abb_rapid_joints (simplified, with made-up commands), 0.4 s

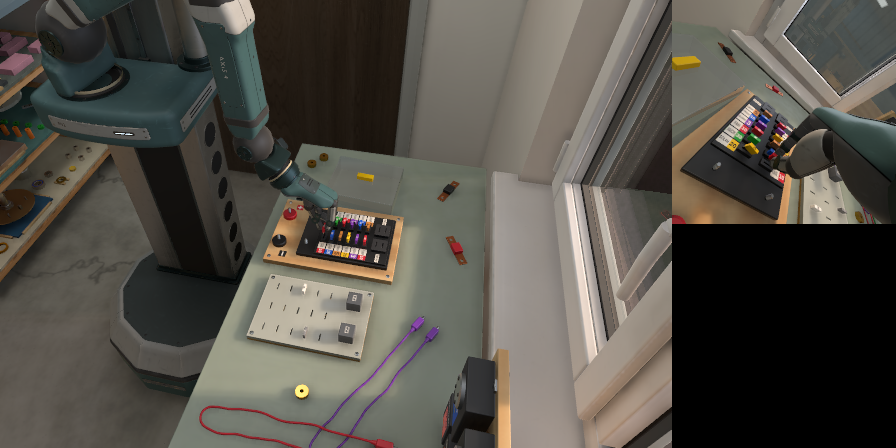R joints -82 50 126 -39 -2, 113 476 770, 3 10 -99, 12 99 10, 0, tips 16 39 124, 17 54 126, 7 45 63. Torso joints 645. Base. Camera 797 659 1533, -66 -15 -73, -22 98 -1
MoveAbsJ [-81.9,50.1,126.0,-38.9,-1.7], v10, fine, tool0;
g_MoveTo 0.0;
Set_thumb [15.7,38.9,124.3];
Set_index [16.7,53.8,125.6];
Set_middle [6.7,45.0,62.8];
Set_torso [645.3];
Set_base [0.0,0.0,0.0];

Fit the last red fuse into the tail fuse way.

MoveAbsJ [-81.8,51.9,125.5,-40.7,-3.3], v30, fine, tool0;
Set_thumb [16.4,48.7,120.6];
Set_index [18.2,43.9,121.8];
Set_middle [6.6,45.0,63.5];
Set_base [-0.1,0.0,0.0];
